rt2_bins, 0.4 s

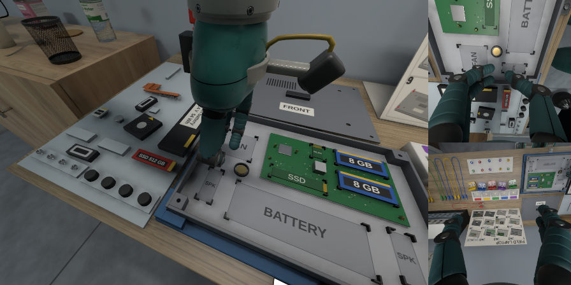R 398 -388 485, 0 0 -100, 0 100 0, 126, tips 0 -75 146, 12 74 147, -12 74 147. L 313 69 66, 0 0 -100, -100 1 0, 17, tips 0 18 146, 12 -16 147, -12 -16 146. Base. Head 22 49. Camera 179 29 236, 61 24 -75, 37 -93 0

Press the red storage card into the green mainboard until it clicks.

0 128 128 128 128 128 128 0 128 128 128 128 128 128 128 128 128 111 204 125 128 128 128 219 128 128 128 128 128 128 128 128 128 128 128 128 128 128
